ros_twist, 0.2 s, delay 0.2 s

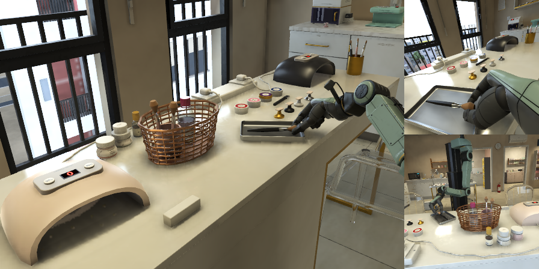R 241 -549 23, 68 -13 -72, -19 -98 0, 5, tips 21 39 148, 22 72 150, 8 54 76, -14 52 67. Camera 597 495 493, -4 -91 -41, -100 6 -4

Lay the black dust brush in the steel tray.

twist: {linear: {x: 0.000, y: 0.000, z: 0.000}, angular: {x: 0.00, y: 0.00, z: 0.00}}
gripper: {position: 0.007}
thumb: {thumb_x: 0.000, thumb_y: -0.008, thumb_z: 0.003}
index: {index_x: 0.000, index_y: 0.010, index_z: 0.002}
middle: {middle_x: 0.000, middle_y: 0.000, middle_z: 0.000}
ring: {ring_x: 0.000, ring_y: 0.000, ring_z: 0.000}
